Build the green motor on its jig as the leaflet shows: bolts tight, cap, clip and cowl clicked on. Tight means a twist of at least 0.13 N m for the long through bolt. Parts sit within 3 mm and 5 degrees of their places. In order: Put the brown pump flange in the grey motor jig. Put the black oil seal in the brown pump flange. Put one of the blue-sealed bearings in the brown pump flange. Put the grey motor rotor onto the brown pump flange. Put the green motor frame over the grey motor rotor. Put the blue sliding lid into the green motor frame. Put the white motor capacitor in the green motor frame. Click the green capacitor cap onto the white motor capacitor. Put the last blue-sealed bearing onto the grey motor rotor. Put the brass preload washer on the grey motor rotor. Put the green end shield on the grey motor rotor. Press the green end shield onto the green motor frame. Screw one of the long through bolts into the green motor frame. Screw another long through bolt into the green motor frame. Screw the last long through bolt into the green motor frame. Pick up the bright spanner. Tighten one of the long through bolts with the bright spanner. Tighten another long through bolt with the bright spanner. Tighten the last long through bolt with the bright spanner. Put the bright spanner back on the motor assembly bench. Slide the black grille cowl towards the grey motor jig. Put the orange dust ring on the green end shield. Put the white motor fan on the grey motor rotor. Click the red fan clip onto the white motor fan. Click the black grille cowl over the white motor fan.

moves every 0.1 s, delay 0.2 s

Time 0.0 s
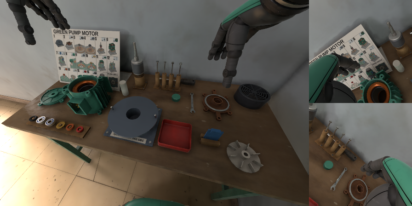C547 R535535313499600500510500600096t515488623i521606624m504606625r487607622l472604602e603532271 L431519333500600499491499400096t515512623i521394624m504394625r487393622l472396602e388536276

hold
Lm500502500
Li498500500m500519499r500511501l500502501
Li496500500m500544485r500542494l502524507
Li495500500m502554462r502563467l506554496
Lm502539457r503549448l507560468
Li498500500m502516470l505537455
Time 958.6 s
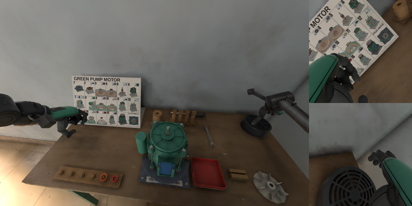C539 R644620360500600500583500556096t515464606i521629607m504630608r487630604l469625584e605565263 L420591322500600500469500405015t517474606i518432608m506456574r490460566l479461559e375508231

R505511500
R510524500
R509531500
R504529501
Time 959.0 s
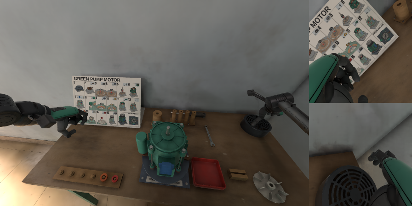C539 R645625361500600500583500556096t515464606i521629607m504630608r487630604l469625584e604566265 L420591322500600500469500405015t517474606i518432608m506456574r490460566l479461559e375508231

R500524501
R500518500
R501518499
hold
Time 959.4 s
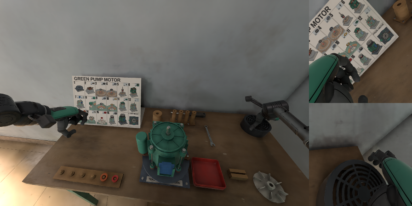C539 R647632362498600500583501556096t514463606i521629607m504630608r487630604l469625584e601566269 L420591322500600500469500405015t517474606i518432608m506456574r490460566l479461559e376508232

hold
Rt501501501
hold
R501512499
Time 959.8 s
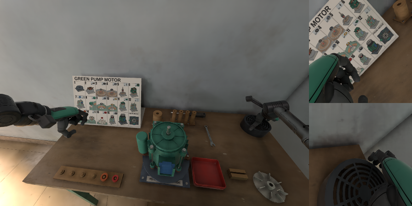C539 R647632361496600499583504556096t515463606i521629607m504630608r487630604l469625584e600566270 L420591322500600500469500405015t517474606i518432608m506456574r490460566l479461559e376508232

R502507499t501501501
R501503499t502501501
R499500498
R498500498
hold
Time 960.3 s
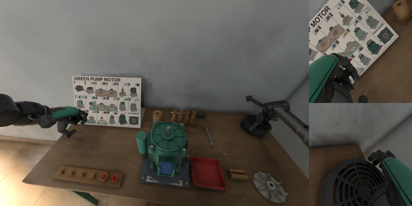C539 R646631361498600499583503556096t515464606i521629607m504630608r487630604l469625584e601567267 L420591322500600500469500405015t517474606i518432608m506456574r490460566l479461559e375508231

R499501499
hold
hold
R500503500499500501500
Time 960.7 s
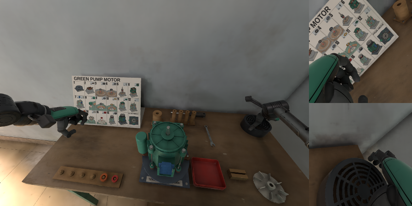C539 R646631360499600500583501556096t516464606i521629607m504630608r487630604l469625584e602567266 L420591322500600500469500405015t517474606i518432608m506456574r490460566l479461559e375508231

R500504500498500503500t499500500
R499504500497500504500t499500500
R499504500497500504500
hold
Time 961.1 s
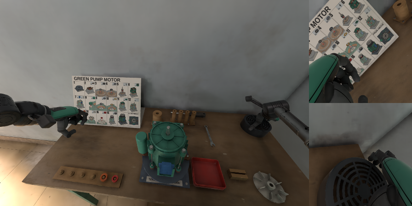C539 R645632360496600498583504556096t515464606i521629607m504630608r487630604l469625584e600566268 L420591322500600500469500405015t517474606i518432608m506456574r490460566l479461559e375508231

hold
hold
Rt500503503i500498503m500497503r500498503l501497503
Rt500505505i500496505m500495505r500495504l502495505
Rm500494504r500495504l502495506
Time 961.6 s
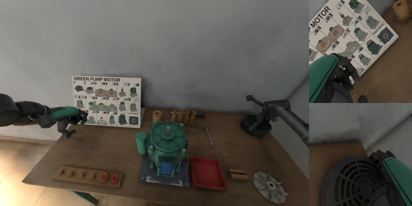C539 R645632360493600495583508556096t515464606i521629607m504630608r487630604l469625584e599565270 L420591322500600500469500405015t517474606i518432608m506456574r490460566l479461559e375508231

Rt500505504i500494505m500494504r500495504l501494505
Rt500501501i500498501m500494504r500496504l500495505
Rt500499499m500496504r500496504
Rm500496504r500495504l500496503
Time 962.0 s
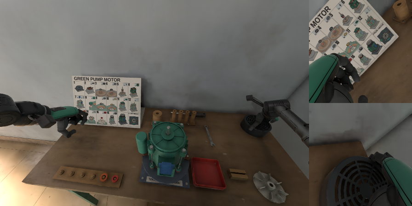C539 R645632360493600495583508556096t515466610i521626611m504623614r487624610l472616593e599565270 L420591322500600500469500405015t517474606i518432608m506456574r490460566l479461559e375508231

Rm500495504r500494504l501495504
Rt500502501m500499500l500501499
Rt500505504i500497502m500498500
R496501497t500508505i500496502m500497500
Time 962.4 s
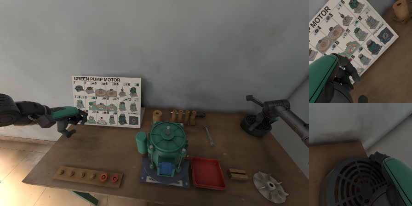C539 R645632360493600496583508556096t515465608i521625611m504620618r488618615l472611598e599565270 L420591322500600500469500405015t517474606i518432608m506456574r490460566l479461559e375508231

R489501493t500506504
R481501488m500496501l500502499e516510475
R475501484i500497502
R471501482m500495501r500499501
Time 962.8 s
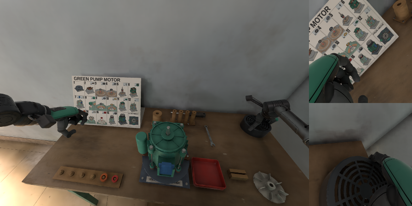C539 R643632359493600496583508555096t515468610i521624612m504620617r488617616l472612597e601567267 L420591322500600500469500405015t517474606i518432608m506456574r490460566l479461559e375508231

R470501482
R470501483t499503502
R470501483
R470501483
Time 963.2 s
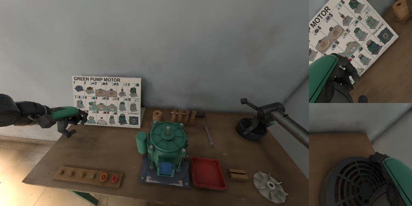C539 R633632353493600496583508556096t515468611i521624612m504619617r487617616l472613596e607570256 L420591322500600500469500405015t517474606i518432608m506456574r490460566l479461559e375508231

R470501482
R470500482
R469500482
R470501483499500499500e505500489
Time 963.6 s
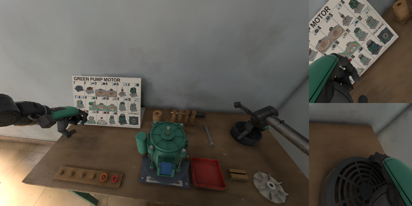C539 R620632345493600496583508555096t515468611i521623612m504619617r487616616l472613596e611572247 L420591322500600500469500405015t517474606i518432608m506456574r490460566l479461559e375508231

R470501483
R471500483
R472501483
R475501485
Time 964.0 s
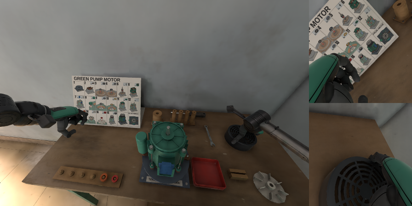C539 R608632338494600496583508555096t515468611i521623612m504619618r487616616l472613596e612572243 L420591322500600500469500405015t517474606i518432608m506456574r490460566l479461559e375508231

R479501489t500502501i500498501m500496502
R486501493
R493501496
hold
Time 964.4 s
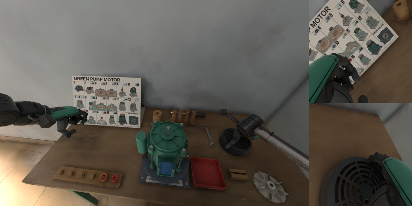C539 R599632333493600496583508555096t515467610i521623612m504619618r487616616l472613596e612573242 L420591322500600500469500405015t517474606i518432608m506456574r490460566l479461559e375508231

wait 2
R499500500t500502501i500500501m500498500
R499499500t499500500i500500501m499500500
Rt500499499i500501499m500501499r500501499l500501499
Rt500498498i500501498m500502499r500502498l500502498
Rt500498497i500502497m500503498r500503498l500503498
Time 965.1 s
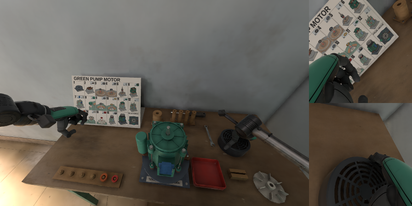C539 R598632332493600495583508555096t514466609i521624612m503619618r487616616l472613596e612573241 L420591322500600500469500405015t517474606i518432608m506456574r490460566l479461559e375508231

Rt500497497i500503497m500503498r500504498l500503497
Rt501498498i500503498m500508493r500509493l498507493
Ri500503498m500508492r500510491l499506494
R500495500r500509492
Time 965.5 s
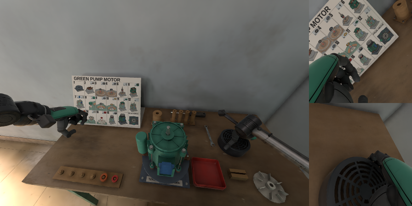C539 R598632332493600495583508556096t514463606i521627609m504623615r487620614l472616594e612573241 L420591322500600500469500405015t517474606i518432608m506456574r490460566l479461559e375508231

R500484499t501501500l499505494
R500476499
R501475500
R500482500t500500501
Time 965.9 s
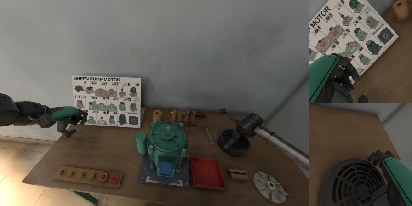C539 R598626332493600495583508556096t515463605i521629607m503630608r487631605l470624584e613572241 L420591322500600500469500405015t517474606i518432608m506456574r490460566l479461559e375508231

R500490500
hold
hold
hold
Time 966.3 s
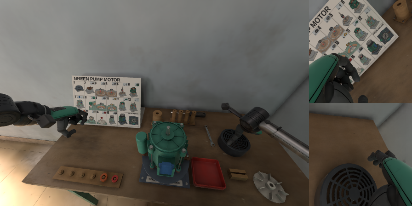C539 R598622332493600495583508555096t515463606i521629607m503630608r487631605l469625583e614571241 L420591322500600500469500405015t517474606i518432608m506456574r490460566l479461559e375508231

R500498500 L500497500
R500491500501500500500e495499497 L500491500e499493499
R500481500e489498495 L500482499e498486498
R500473500e486495495 L500474499501500500500e497481497
R500472499e485494497 L500471499e497481496
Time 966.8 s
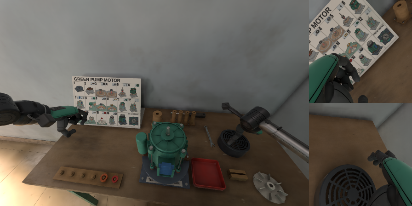C539 R598621333493600496583508556096t515463606i521629607m503630608r487631605l469625583e614573242 L420590322500600500469500405015t517474606i518432608m506456574r490460566l479461559e375509231

R500475499e486492497 L500474500e497483498
R500479500e486491497 L499477501e497483499
R500481500e485492497 L500480501e497484501
R500484500e483493497 L500484500e497485502
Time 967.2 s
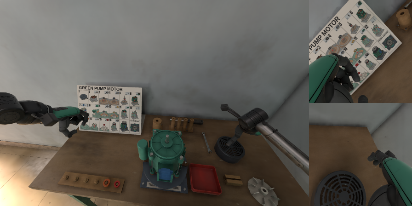C537 R598621337493600496583507555096t515463606i521629607m503630608r487631605l469625583e608581244 L420590326500600501469501405015t517474606i518432608m506456574r490460566l479461559e375512234

Re483499497 L500491500e497490503
R500499500500500500500 L500498500499500500500
hold
hold
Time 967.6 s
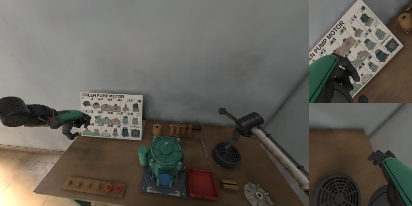C536 R599624339493600496583508555096t515463606i521629607m503630608r487631605l469625583e602587245 L420593329500600500469500405015t517474606i518432608m506456574r490460566l479461559e374515237

hold
hold
B498500500
B489501500
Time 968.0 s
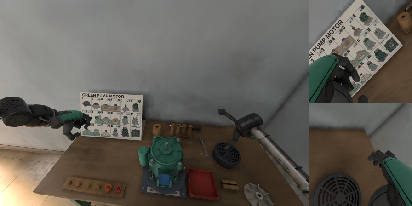C536 R599624339493600496583508555096t515463606i521629607m503630608r487631605l469625583e601587245 L420593329500600499469499405015t517474606i518432608m506456574r490460566l479461559e373515237

B474503500
R499497497500500500500 L499498496501500500500 B458505500
R498495493 B447506500
B442506500
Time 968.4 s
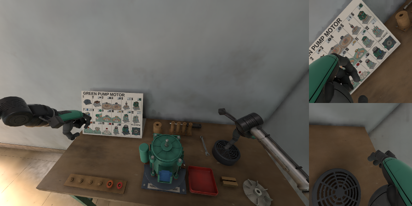C536 R598625338493600495583508555096t515463606i521629607m503630608r487631605l469625583e601587244 L420594328500600499469499405015t517474606i518432608m506456574r490460566l479461559e373515237

B443506500
B450506501
B462505501
B479502500
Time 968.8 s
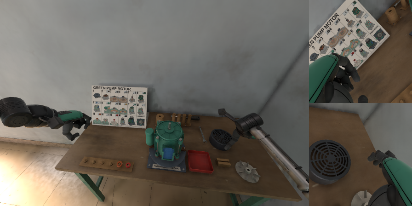C535 R598624340494600496583507555096t515463606i521629607m503630608r487631605l469625583e602587246 L420593329500600501469500405015t517474606i518432608m506456574r490460566l479461559e374515238

hold
hold
hold
hold
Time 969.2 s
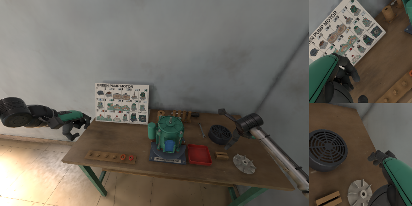C536 R598624339493600496583508555096t515463606i521629607m503630608r487631605l469625583e601587245 L420593329500600500469500405015t517474606i518432608m506456574r490460566l479461559e374515237

hold
hold
hold
hold
